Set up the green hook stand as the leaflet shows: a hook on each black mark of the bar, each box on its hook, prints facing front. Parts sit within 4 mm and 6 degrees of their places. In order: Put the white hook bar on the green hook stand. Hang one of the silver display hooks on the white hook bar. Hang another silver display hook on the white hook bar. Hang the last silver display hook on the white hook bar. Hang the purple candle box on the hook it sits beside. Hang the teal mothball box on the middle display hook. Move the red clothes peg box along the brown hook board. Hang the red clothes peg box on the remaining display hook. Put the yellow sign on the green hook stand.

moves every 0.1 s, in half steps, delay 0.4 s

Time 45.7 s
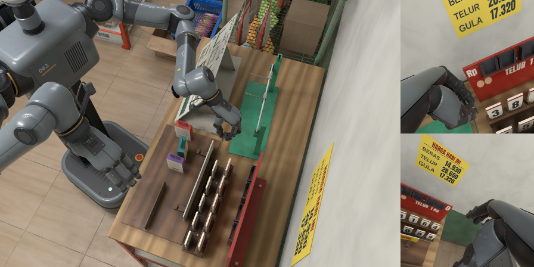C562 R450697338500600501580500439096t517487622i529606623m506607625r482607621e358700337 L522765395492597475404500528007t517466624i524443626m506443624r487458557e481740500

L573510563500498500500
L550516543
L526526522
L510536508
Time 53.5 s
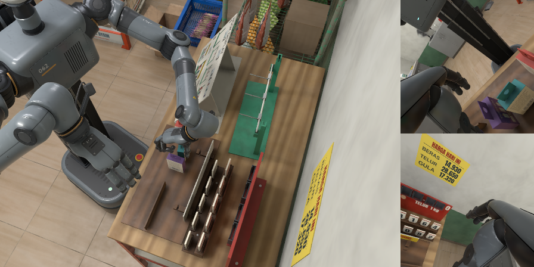C562 R449698337500600501580500439096t517487622i529606623m506607625r482607621e358700337 L475788389493597477593498463079t516501624i528406625m506406625r487460567e476745473

L500516500
L500534500499500501500
L501546501
L501548501e496512498
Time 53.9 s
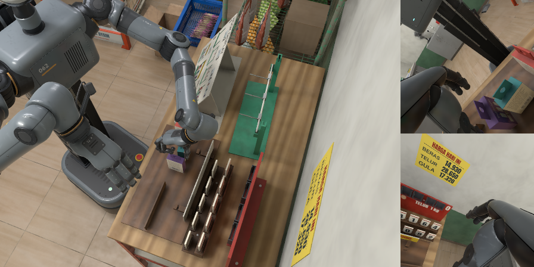C562 R450697338500600501580500439096t517487622i529606623m506607625r482607621e358700337 L475789390493597477593498463079t516501624i528406625m506406625r487460567e476745473

L500546500e496508498
L500536500t500497500i500501500m500502500
L499522501t500491500i499507500m500508500
L499512501t500488500i499510500m500511500
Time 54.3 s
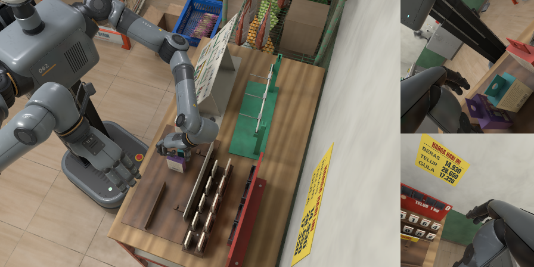C562 R450698338500600501580500439096t517487622i529606623m506607625r482607621e358700337 L475796390492597477593499463079t516501624i528406625m506406625r487460567e475747473

L500504500500500500500t500488500i499510500m500512500
Lt500499500i500499500m500500499
Lt501495500i500499500m500501499r500500499
Lt501490500i500502500m500503499r500500497
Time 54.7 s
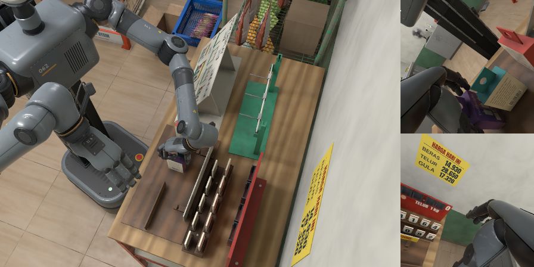C562 R450697338500600501580500439096t517487622i529606623m506607625r482607621e358700337 L475803390492597477593499463065t516494624i527412625m506413625r487460567e474749472

Lt501488500i500505500m500506499
Lr500500497
Lt500488499i500507500m500509499r500500497
Lr500500497
L500496500t500488499r500500497
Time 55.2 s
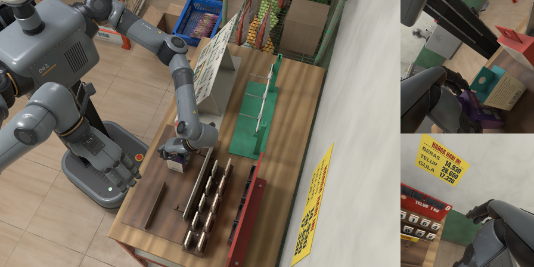C562 R450698338500600501580500439096t517487622i529606623m506607625r482607621e358700338 L475803390492597477593499463061t517490624i527413625m506414625r487460565e474749472

L500478500t501487499r500500497
L501458499500498500500
L509442489503488500500m500507499r500499498
L519436483504476499500
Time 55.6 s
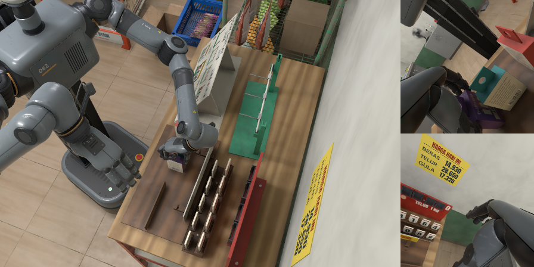C562 R450698338500600501580500439096t517487622i529606623m506607625r482607621e358700338 L475803390492597477593499463059t516490624i527415625m506415624r487460561e474749472

L538428482504464499500
L554424491506456500500r500499499
L569428510507452499500
L574440528507450499500
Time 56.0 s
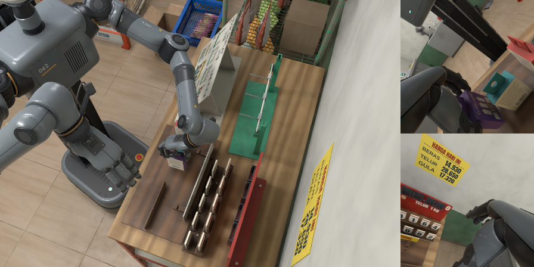C562 R450697338500600501580500439096t517487622i529606623m506607625r482607621e358700338 L477792388495597478596499471059t517490624i527415625m506415624r487459558e476745472

L577460546506446500500e521480559
L574482560507444502500e518490573
L575498570507444502500e510498580
L570508574507444502500e506502578
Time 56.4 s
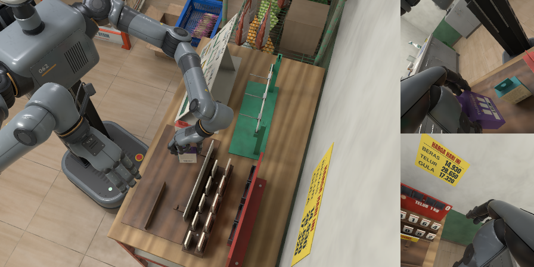C562 R450698337500600501580500439096t517487622i529606623m506607625r482607621e358700337 L491777389503598482600498507059t517490624i527415625m506415624r487458557e479739476

L567512580507444505500e500502581
L564512580507446505500e495500580
L561520579506448503500e492500575
L557534575504452504500e488504565
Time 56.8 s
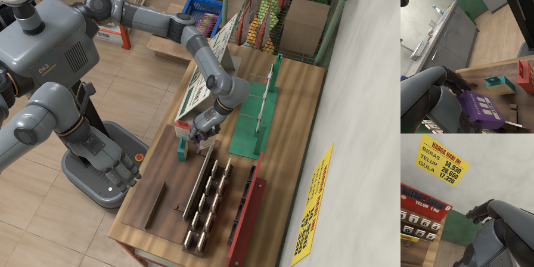C562 R450697338500600501580500439096t517487622i529606623m506607625r482607621e358700338 L506775401508599488590498543059t517490624i527415625m506415624r487458557e482738488

L549546563504458504500
L543552553504464504500
L534542531503474503500
L526522514501486501500
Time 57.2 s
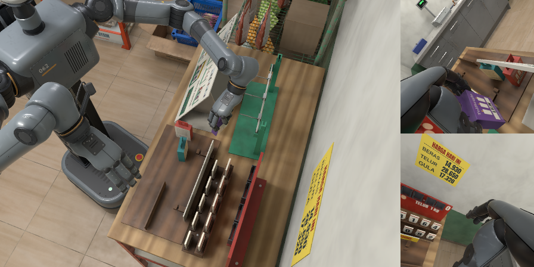C562 R450697338500600501580500439096t517487622i529606623m506607625r482607621e358700338 L519780418508600495566499575059t517490624i527415625m506415624r487458557e481738505

L513508505
L504502502
hold
hold
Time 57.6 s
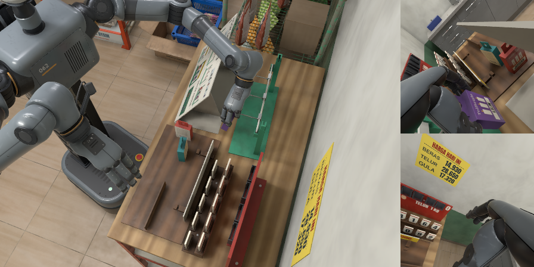C562 R450697338500600501580500439096t517487622i529606623m506607625r482607621e358700337 L528789428505600499547499589059t517490624i527415625m506415624r487458557e479740513

L510498496500498500500
L522500491
L525502488497494494500
L523502490494490487500
L523502493492486483500
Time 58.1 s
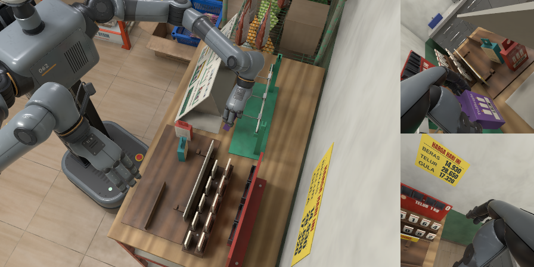C562 R450697338500600501580500439096t517487622i529606623m506607625r482607621e358700337 L530790428505600499546499589059t517490624i527415625m506415624r487458557e479741512

L524502494492484483500
L524502494494486484500
L524504491495486486500
L522508491495490488500
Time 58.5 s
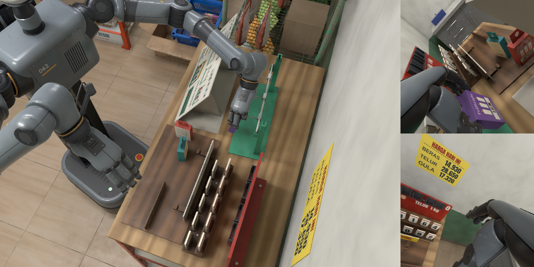C562 R450698337500600501580501439096t517487622i529606623m506607625r482607621e358700337 L535790426511599496541499591059t517490624i527415625m506415624r487458557e479741511

L519510494
L511506498500498497500
hold
hold
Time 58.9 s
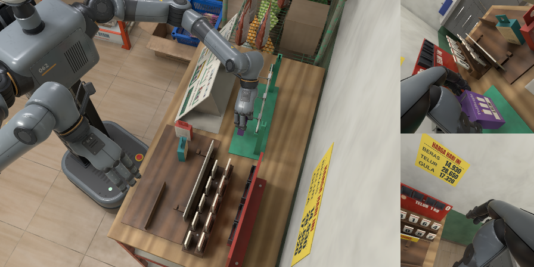C562 R450697338500600501580500439096t517487622i529606623m506607625r482607621e358700337 L540791424522597494531499595059t517490624i527415625m506415624r487458557e478742513

Lt500490500i500504500m500505500r500499499
Lt500497500i500501500m500502500r500500499
Lt500501500i500499500m500499500r500501500
Lt500501500i500499500m500499500r500501501
